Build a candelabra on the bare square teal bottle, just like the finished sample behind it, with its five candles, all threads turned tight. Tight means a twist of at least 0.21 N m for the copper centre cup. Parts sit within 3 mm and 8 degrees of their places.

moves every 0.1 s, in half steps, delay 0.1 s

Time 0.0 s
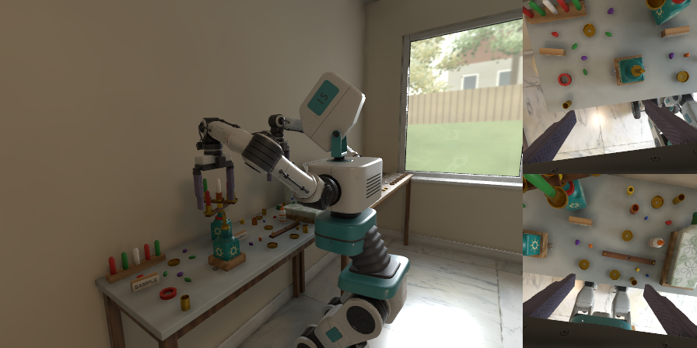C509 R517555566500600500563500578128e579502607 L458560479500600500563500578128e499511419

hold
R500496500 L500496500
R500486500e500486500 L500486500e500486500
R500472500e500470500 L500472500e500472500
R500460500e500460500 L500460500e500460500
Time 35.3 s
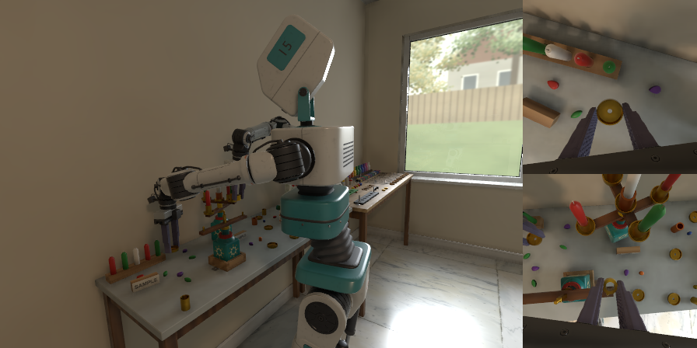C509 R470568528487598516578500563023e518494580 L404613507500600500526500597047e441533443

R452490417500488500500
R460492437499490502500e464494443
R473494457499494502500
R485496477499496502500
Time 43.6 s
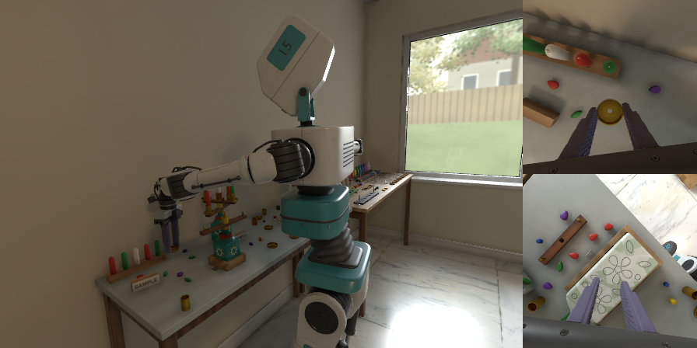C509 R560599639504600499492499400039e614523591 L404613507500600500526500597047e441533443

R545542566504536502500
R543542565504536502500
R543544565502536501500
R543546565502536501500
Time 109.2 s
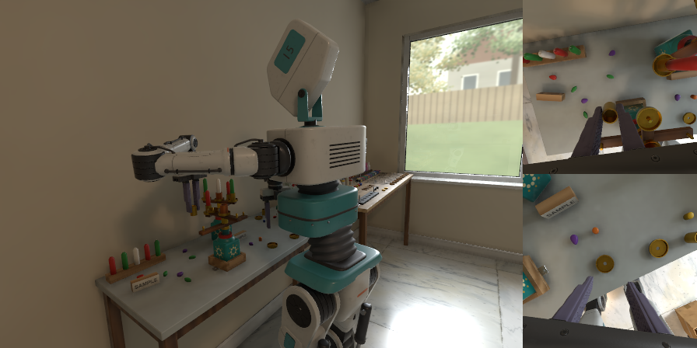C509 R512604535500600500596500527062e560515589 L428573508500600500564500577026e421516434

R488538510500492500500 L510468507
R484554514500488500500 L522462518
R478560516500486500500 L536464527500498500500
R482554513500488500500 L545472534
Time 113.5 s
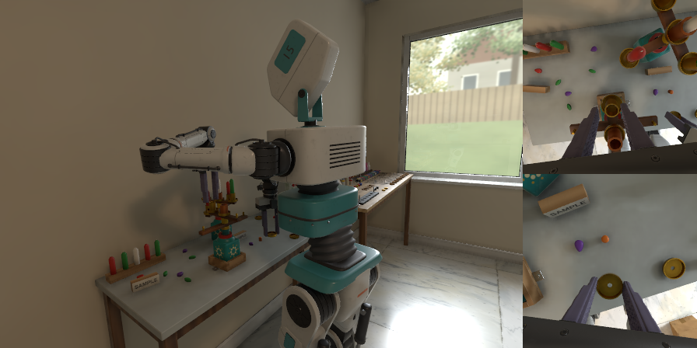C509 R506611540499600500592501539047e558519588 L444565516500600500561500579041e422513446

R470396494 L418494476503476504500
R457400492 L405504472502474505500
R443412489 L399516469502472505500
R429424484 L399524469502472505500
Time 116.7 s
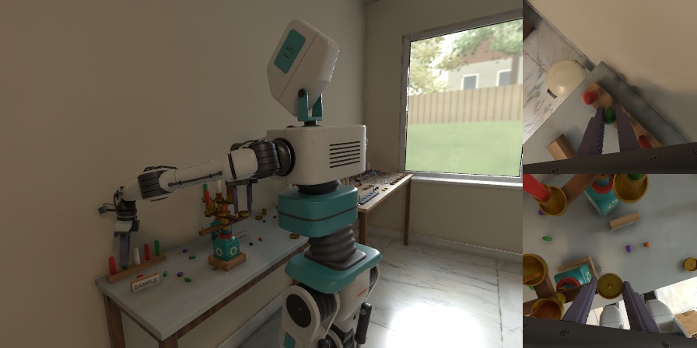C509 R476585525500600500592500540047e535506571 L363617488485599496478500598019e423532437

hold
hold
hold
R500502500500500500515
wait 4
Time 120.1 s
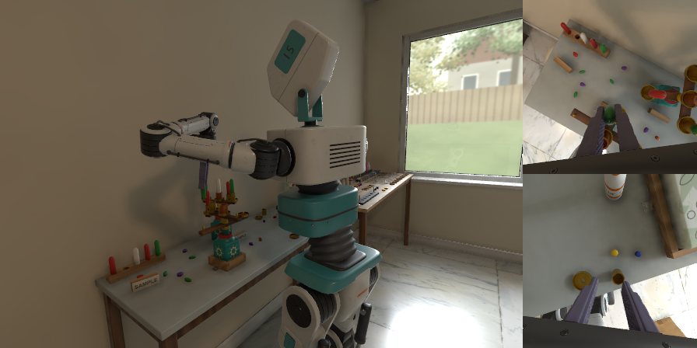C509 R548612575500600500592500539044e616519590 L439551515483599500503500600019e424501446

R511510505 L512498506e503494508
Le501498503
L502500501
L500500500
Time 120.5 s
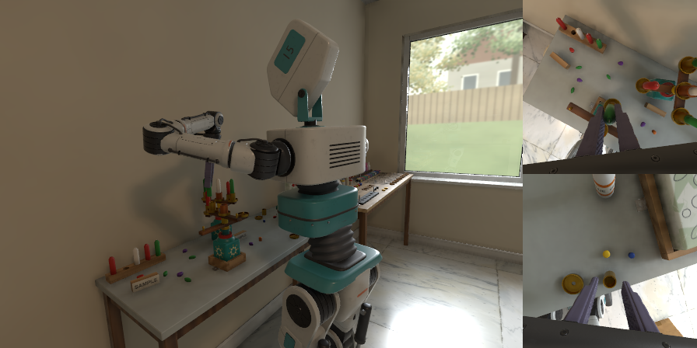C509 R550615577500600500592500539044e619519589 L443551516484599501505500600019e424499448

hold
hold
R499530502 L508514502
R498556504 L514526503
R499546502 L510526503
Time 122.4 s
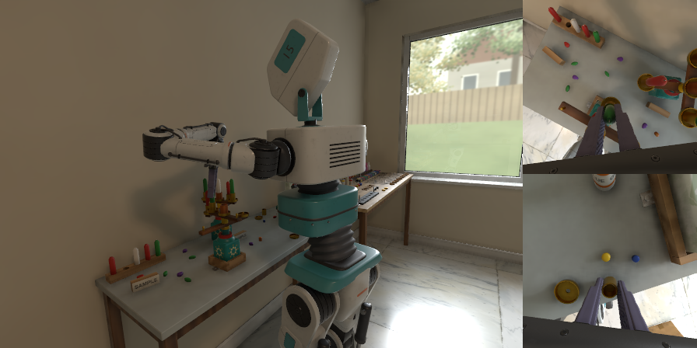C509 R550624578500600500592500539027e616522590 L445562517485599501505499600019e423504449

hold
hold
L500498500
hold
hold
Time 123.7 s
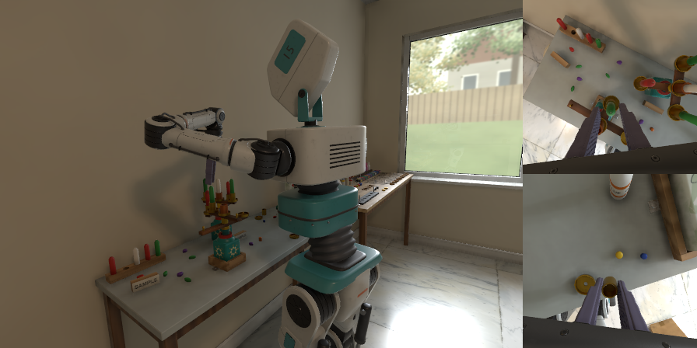C509 R542613573500600500592500539027e612519592 L444547517485599501505499600036e425495448

R427438458 L448518487500496500500
R426440456e417470509 L430536482500492500500
R424442455e409468503 L418546481500492500500
R423444454 L413552481500492500500
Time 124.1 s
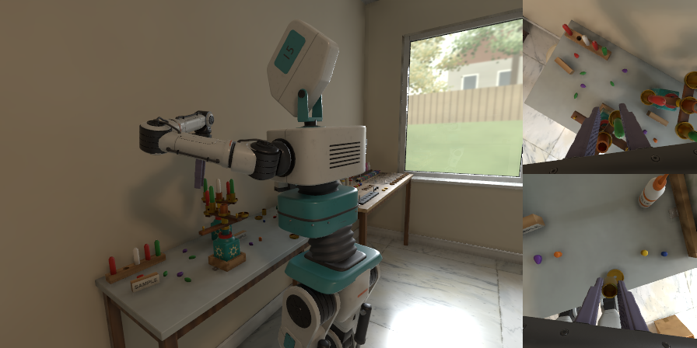C509 R527600564500600500592500539027e595514595 L432552513485599500500500600036e424498443

R421446453 L414556479499492502500
R423448452 L414560479499492502500
R422450451 L416560480500492500500
R420452450 L416560480502490501500
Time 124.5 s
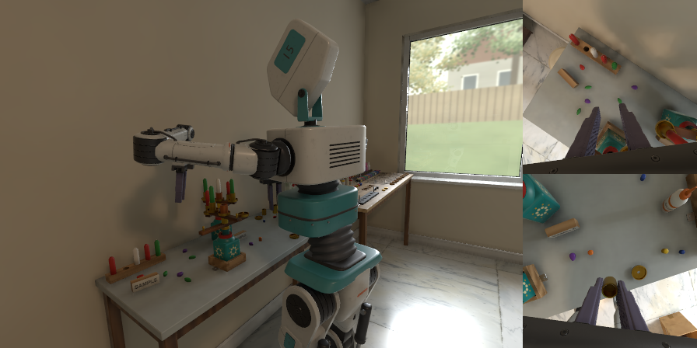C509 R510588553500600500592500539027e575508593 L413564509485599499494500600036e422506436

R420454450e414472465 L416562480501490503500
R419458448 L418562481501492503500e499518488
R419460448 L420564482502492501500e499516493
R419462448501498503500 L421564480500492500500
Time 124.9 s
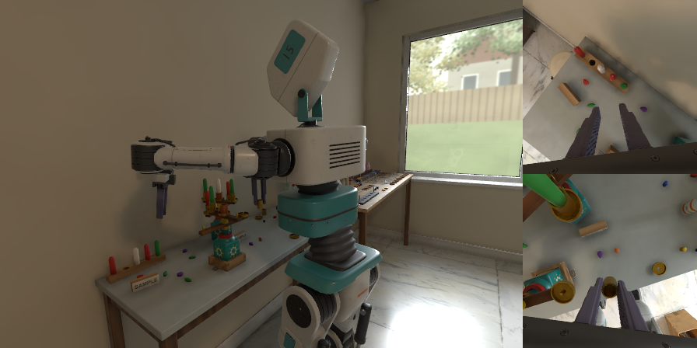C509 R492578541500600500592500539027e555503585 L395578504485599498487500599036e422511432

R424468450 L422566481499492502500
R441478461 L425566484501492503500
R459486475 L431562485502492501500
R476492486 L447548489502494501500
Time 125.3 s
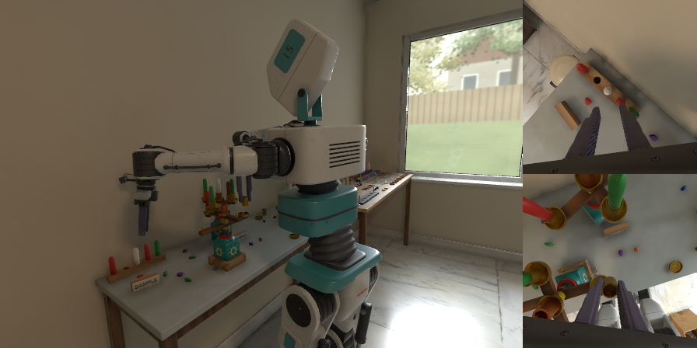C509 R477572531500600500592500540027e541500574 L378593499485599497481500598036e421516434

R488496492500500500500 L464534495501496503500
R495498497 L479520498
L489510499
hold
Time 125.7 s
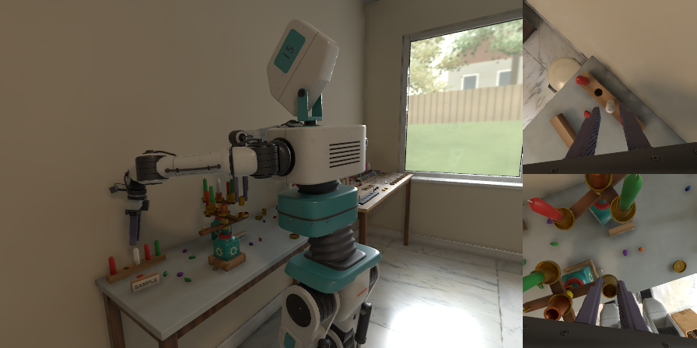C509 R475571529500600500592500540027e537500571 L370600497485599496478500598036e421520438

hold
L500500500
hold
R501502498 L500504500
R506514483 L500528500
R510526471 L500556500
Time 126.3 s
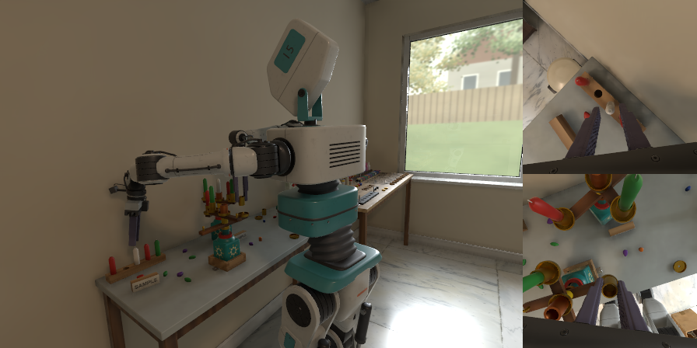C509 R475571529500600500592500540027e537500571 L370600497484599497478500598036e421520438

R506526479 L501568498e501522512
R502520492 L501564498e502520514
R501518498 L500542500
R500518500 L500522500500500500479
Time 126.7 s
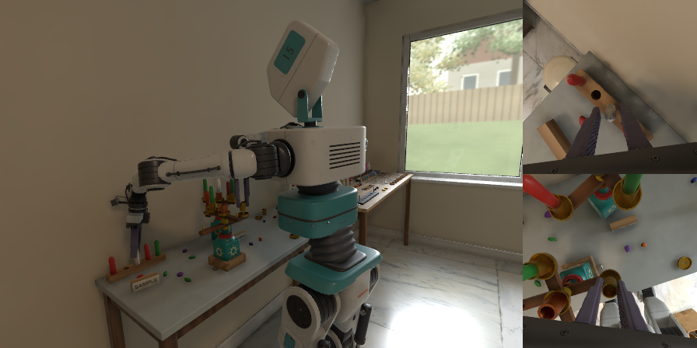C509 R476576525500600500592500540027e536502570 L370613497485599496478500598036e422525440

R500522500 L500510500
R500520500
R500512500
hold
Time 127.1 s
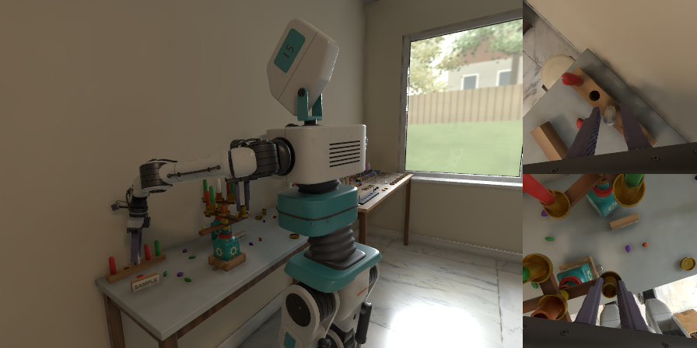C509 R476581525500600500592500540027e536504571 L370617497485599496478500598036e422527441

hold
hold
L500500500501500498495
hold
hold
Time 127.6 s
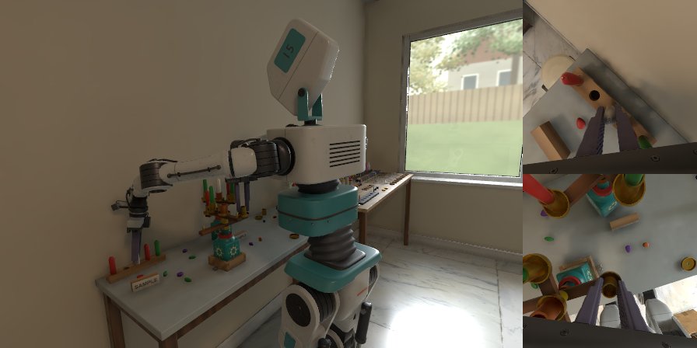C509 R476581525500600500592500540027e536504571 L370616497485599497478500598019e422527441

hold
R500502500500500500514
hold
R500500500
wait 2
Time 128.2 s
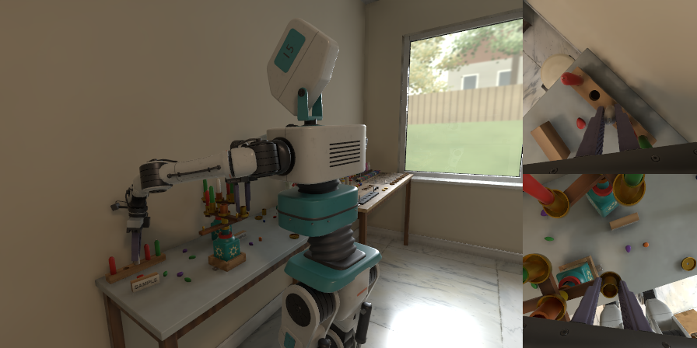C509 R476581525500600500592500540041e536504571 L370617497485599497478500598019e422527441

hold
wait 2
R500480500 L500476500
R500462500500500500524 L501456498
R504462505 L504454497
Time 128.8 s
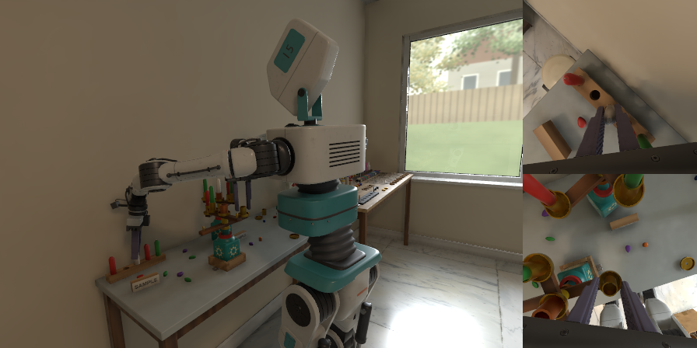C509 R476578525500600500592500540041e536503571 L370613497485599497478500598019e422526441

R509474509 L507462495
R521478524 L520460492500504500500
R536480539 L536452487500508500500
R557490551 L553438484500510500500
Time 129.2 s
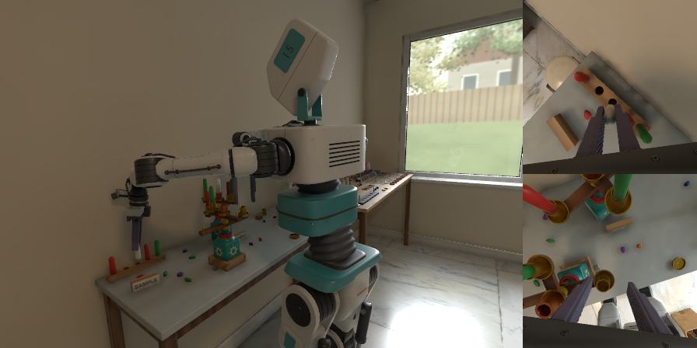C509 R480572529500600500592500540065e539500573 L373604496485599497480500598019e422522436

R570500560 L565428482500512500500
R576516561 L572426483498514499500
R578530558 L577426485499514497500e509470460
R575544552e579520538 L580428489499512497500
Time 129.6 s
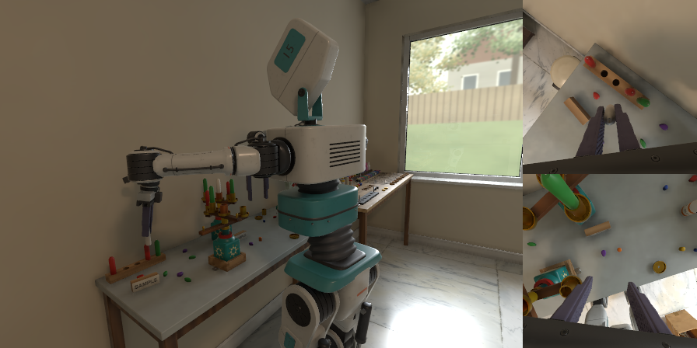C509 R495573542499600500592501540065e554500584 L388588492484599499490499599019e423517423

R572552548e576522532 L582430493498512499500
R570560543e572526526 L585434496498514499500
R568568539e572530521 L588438500499514497500
R563572534 L589438505499514497500
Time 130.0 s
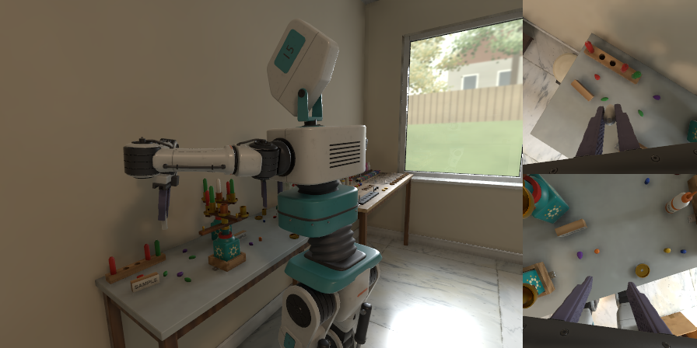C509 R511586552499600500592501540065e572506592 L406573491483599501500499600019e425511416

R562574529500502500500 L592442509497514496500
R559580525 L594446514497514496500
R555582524 L596450519499514497500
R552582522 L597456525500514500500
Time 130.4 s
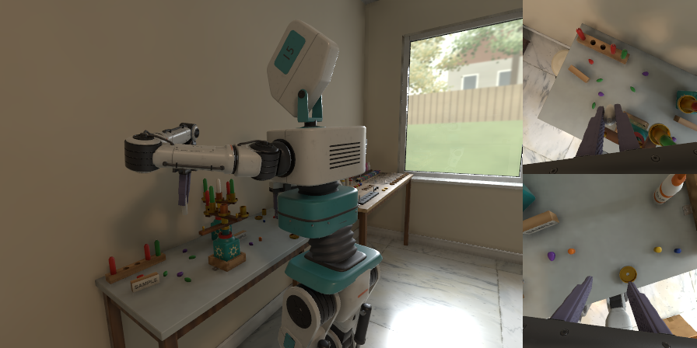C509 R524603559499600500592501539065e586514595 L426561494484599502511500599019e425508419

R545576516 L598460528498514499500
R535560511 L596468531499514497500e499460564
R523542507 L590476535499512497500
R513526505 L570484531501510498500
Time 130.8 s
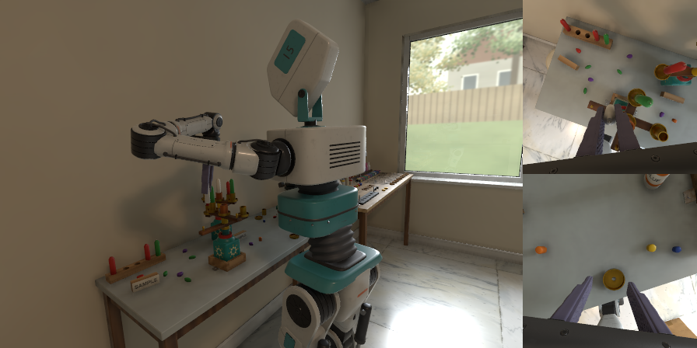C509 R533618562499600500592501539065e595522595 L447552500484599503521500598019e424501430

R508514502 L548492525501508498500
R502504501 L529496515
L514500507
L505500503
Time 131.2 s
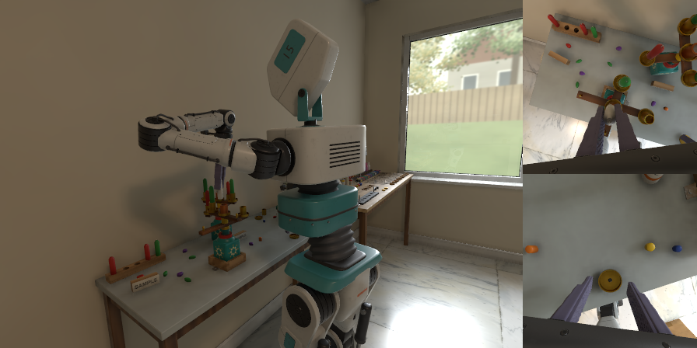C509 R534621563499600500592501539065e596524594 L456551505484599504525500597019e424496441

R500500500 L502500501
hold
hold
R502520501 L508514502
R502538501 L514526503
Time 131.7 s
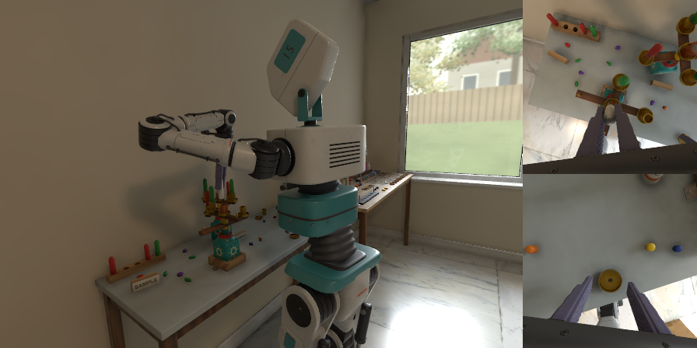C509 R534621563499600500592501539065e596524594 L457551505485599504525500597019e424496441

R502534501 L511526501
R499518502500500500460 L503520499
R498508499500500500460 L500518500
R498504499500500500460 L500520500
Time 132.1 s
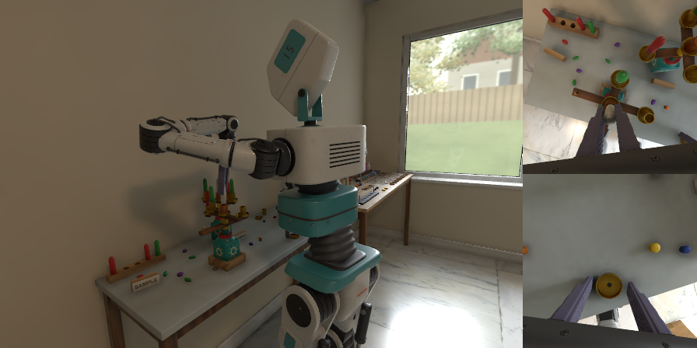C509 R534627563500600500592500539065e595527594 L459556505485599504525500597019e424498443

L500524500
R500500500500500500460 L500526500
R500500500500500500490 L500518500
R500500500500500500490
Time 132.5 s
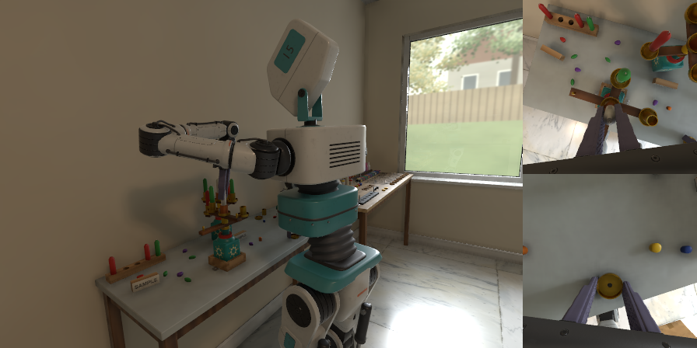C509 R534627563500600500592500539047e595527594 L459562505485599504525500597019e423500443

R500500500500500500490
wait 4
L500502500500502500514
hold
hold
hold
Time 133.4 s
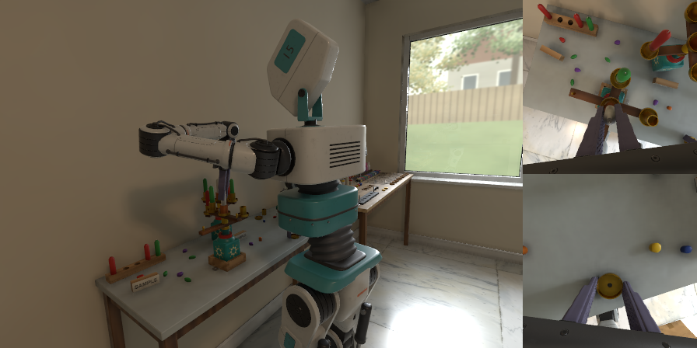C509 R534627563500600500592500539047e595527594 L459562505485599504526500597019e423501443

hold
L500498500
hold
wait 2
R500486500 L500476500
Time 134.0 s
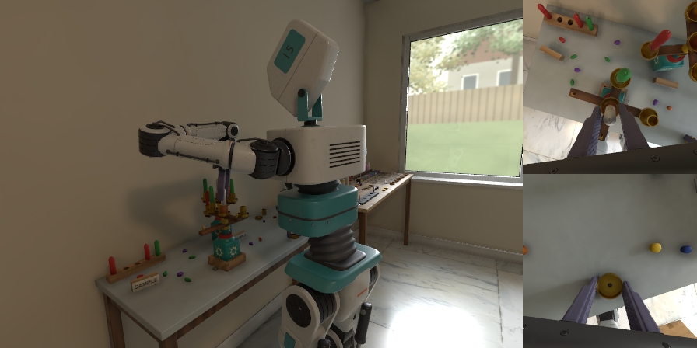C509 R534627563500600500592500539047e595527594 L459562505485599504526500597033e423501443

R498474499 L500452500
R495468493500498500500 L500440500e508468497
R489468481500494500500 L498440499
R480458469500490500500e467474503 L492456498
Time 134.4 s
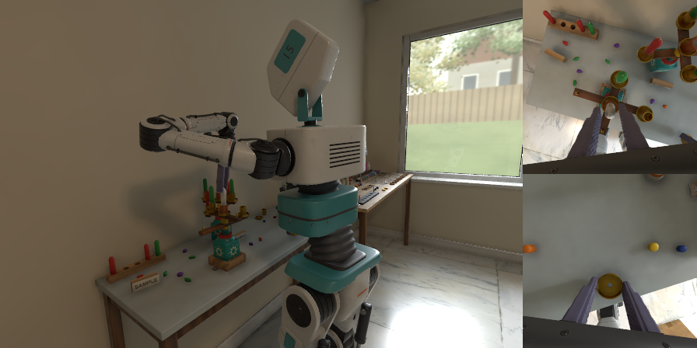C509 R533622562499600500592501540047e595525594 L459551505485599504526500597033e424497443

R473446461501486498500e457468505 L482476495500498500500
R468436457501484498500 L458488490
R466432451500484500500 L438492489501498503500
R466434451500484500500 L422502494
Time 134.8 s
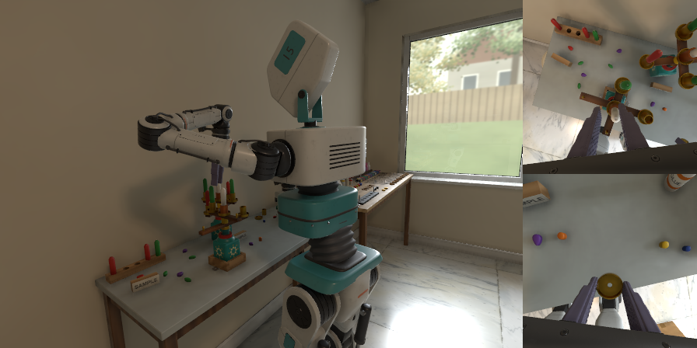C509 R527609553500600501587500550047e587519595 L452546504485599504525500597033e425495439

R469440455498486499500 L418514503501498503500
R474454467498488499500 L423530515500496504500e495518484
R483468476500492500500 L434542529e495516502
R491482487499496502500 L448556545502498505500e495518522
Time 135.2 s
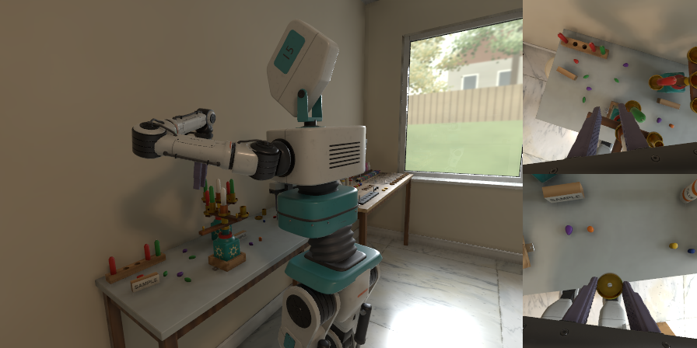C509 R521598544500600500581500558047e576513593 L435550505483598504523500597033e424500433

R495492493 L462568557502498505500e495518536
L478572565502498505500
L490572564502498505500
L501558552503498504500
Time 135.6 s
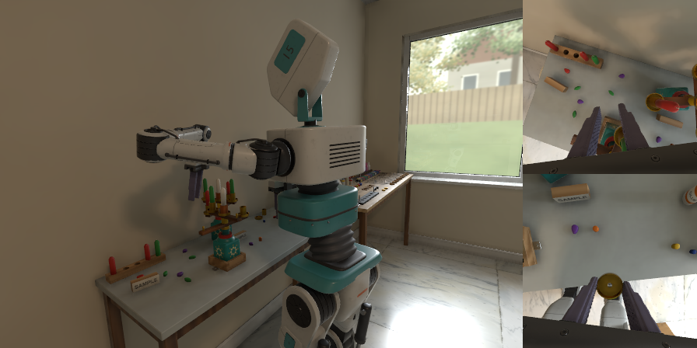C509 R520596543499600500581501559047e574512593 L427565517480598504521501598033e423504440

L504540536
L504522522
L503512513502498501500
hold
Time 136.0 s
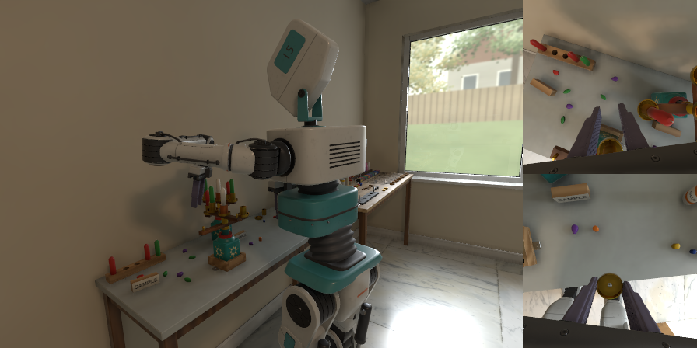C509 R520596543499600500581501559047e574512593 L427573524478598504520500598033e423508448

hold
R500498500 L502500501
hold
hold
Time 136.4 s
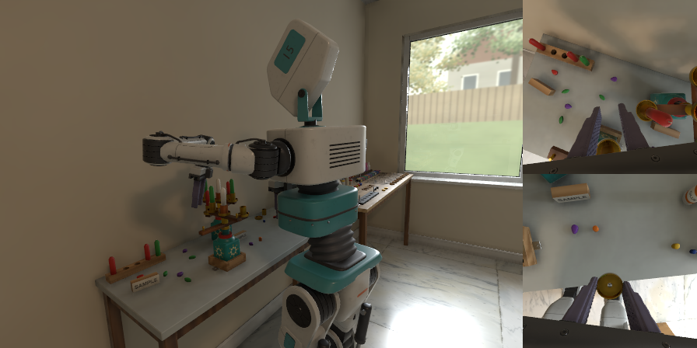C509 R520596543499600500581501559047e574512593 L428573525478597505520500598033e423508449

hold
B500500504
B500500516
B500500533
R498500499501498498500 L497500496 B500500549
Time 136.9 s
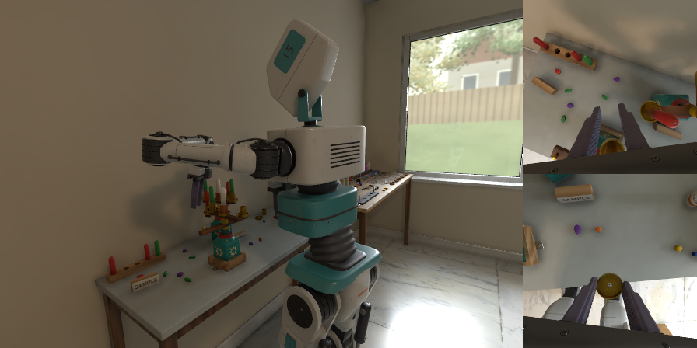C509 R518596542499600500579501561047e572512593 L426573521478597504516500599033e423508446

B500500559
L499500497 B500500564
B500500565
B500500560
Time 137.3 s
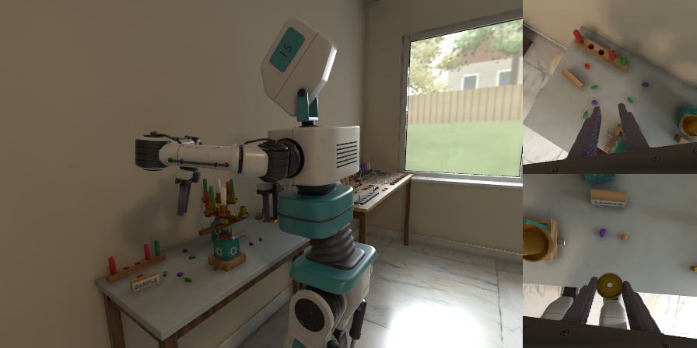C509 R505596534500600500566500575047e550512594 L418573496478597500498500600033e429508424

B500500550
B500500536
L501500503 B500500520
hold
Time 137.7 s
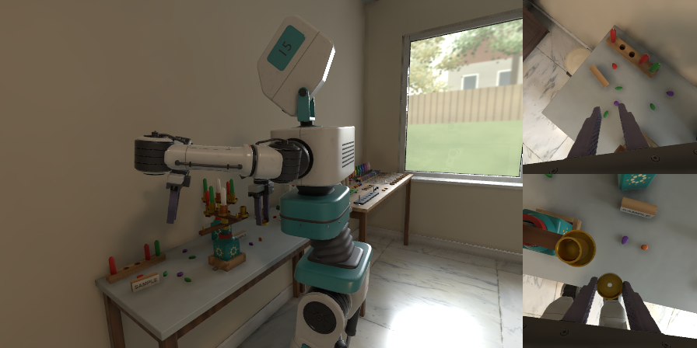C509 R496596527500600500555500584047e530512592 L416573477478597497485499599033e437508405

R502500501 L500500504
hold
L500500500
hold
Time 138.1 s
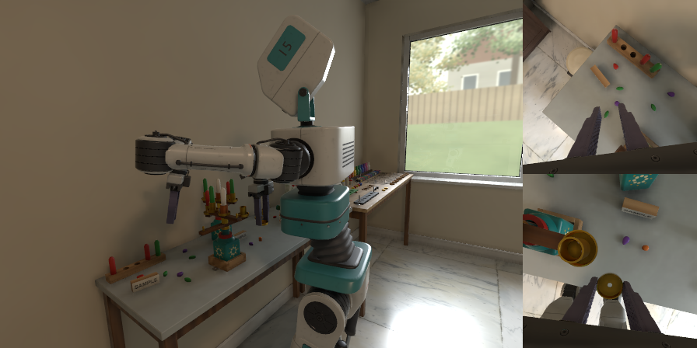C509 R497596527500600500555500584047e529512592 L416573478478597497484500599033e438508405

hold
hold
R499480488500496500500 L485510512499500502503
R495456475500492500500 L467524526
R485436463500488500500 L450536537501500503500
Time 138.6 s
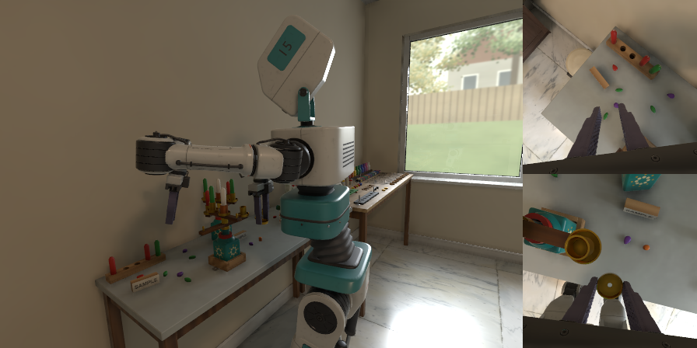C509 R497593525500600500553500585047e529511592 L414574479477597497484500599033e437508406

R479426453500484500500 L439542545500500504500
R467422445500484500500 L432546550500500504500
R457426440500484500500 L429548556500500504500e498518566
R444436438498482499500 L427550555501500507500
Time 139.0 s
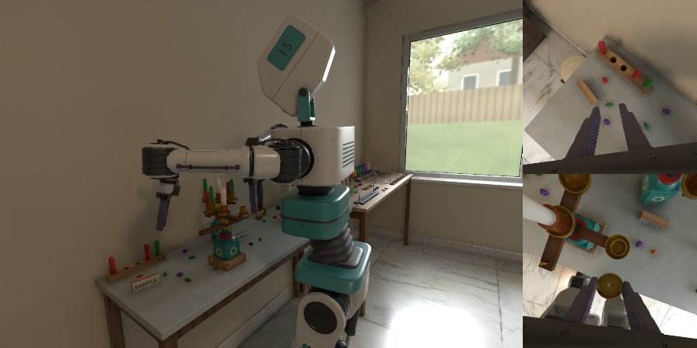C509 R491576514500600501543500590047e521503585 L400584489476597496484500599036e435513417

R435448438500482500500 L427550555501500507500
R427464440500484500500e451480433 L430548554501502507500
R427478445499484502500 L433542551501502507500
R439490460499488502500 L448534541
